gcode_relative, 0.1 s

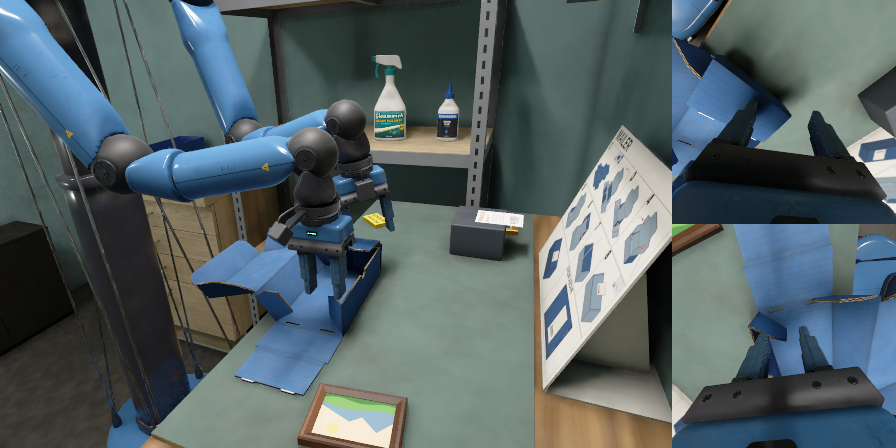R 569 -52 961, 2 0 -100, -99 -12 -2, 42. L 555 146 981, 17 8 -98, 72 67 18, 72. Base. Camera 899 -532 1320, -49 78 -39, 86 51 -5

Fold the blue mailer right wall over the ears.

T1 G91 G1 X0.0 Y0.0 Z0.0 A-0.1 B0.1 C0.1 S42.1
T2 G91 G1 X-0.3 Y-1.2 Z1.2 A2.3 B-2.6 C-4.0 S73.9
